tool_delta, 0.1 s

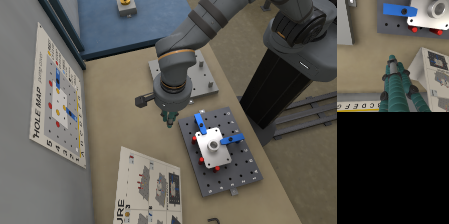R -21 605 293, -8 100 -4, 89 6 -45, 16. Base. Camera 1606, -4 88 47, 100 4 0

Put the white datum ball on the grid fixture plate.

R498555495499501490484 B500500500
